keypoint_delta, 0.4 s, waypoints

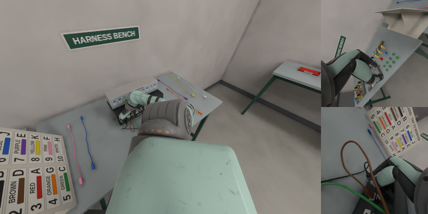R -216 582 429, -10 99 13, -80 0 -60, 2, tips 15 28 105, 13 48 106, 5 37 54. L -529 289 -345, -19 97 -16, 63 0 -78, 15, tips 13 -20 104, 13 -59 105, 5 -36 62. Base. Head -83 45. Camera 642, 2 71 70, 100 -3 0

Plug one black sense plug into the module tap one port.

R501502499490499500499499503t498507498i501492497m500500501 L500500500503500497497500504t500501501i500500500m500499500 B500500500 E500500
